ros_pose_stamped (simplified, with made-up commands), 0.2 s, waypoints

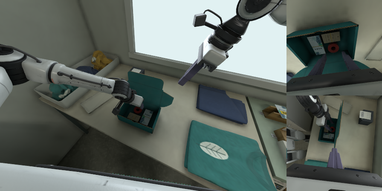R 476 -119 310, 10 29 -95, 96 -29 1, 0. L 495 92 80, 39 -13 -91, 30 95 0, 67. Base. Head 7 49. Camera 147 9 575, 66 8 -75, 12 -99 0
right_pose: {position: {x: 0.4755, y: -0.1189, z: 0.3098}, orientation: {x: -0.792, y: -0.590, z: -0.128, w: 0.091}}
right_gripper: {position: 0.0000}
left_pose: {position: {x: 0.4951, y: 0.0916, z: 0.0801}, orientation: {x: 0.150, y: 0.966, z: -0.033, w: 0.206}}
left_gripper: {position: 0.0666}
base: {forward: 0.0000, left: 0.0000, turn_left: 0.000}
head: {pan: 0.116, tilt: 0.849}

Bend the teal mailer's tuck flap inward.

right_pose: {position: {x: 0.4756, y: -0.1190, z: 0.3092}, orientation: {x: -0.792, y: -0.590, z: -0.128, w: 0.091}}
left_pose: {position: {x: 0.4938, y: 0.1060, z: 0.1232}, orientation: {x: 0.210, y: 0.956, z: -0.042, w: 0.199}}
base: {forward: 0.0001, left: -0.0002, turn_left: 0.000}
head: {pan: 0.117, tilt: 0.847}
